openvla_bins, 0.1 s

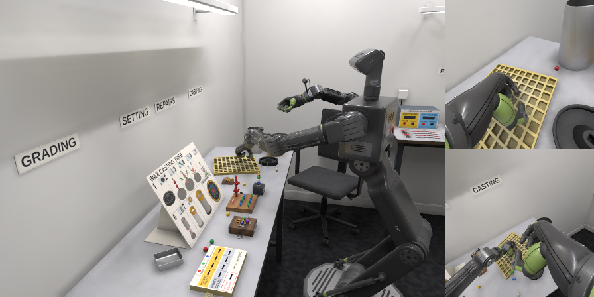R 326 -210 1768, -67 70 -22, -53 -25 81, 8, tips 18 30 106, 18 64 107, 6 43 74, -10 40 66, -21 39 59. L 139 59 1877, 23 80 55, 79 17 -59, 12, tips 18 -28 107, 17 -67 108, 6 -43 74, -10 -40 66, -21 -39 59. Base. Camera 697, -3 -95 -32

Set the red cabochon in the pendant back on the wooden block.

128 128 128 128 128 128 22 128 128 128 128 128 128 128 128 128 128 128 128 128 128 128 128 128 128 128 128 128 33 128 128 128 128 128 128 128 128 128 128 128 128 128 128 128 138 109 128
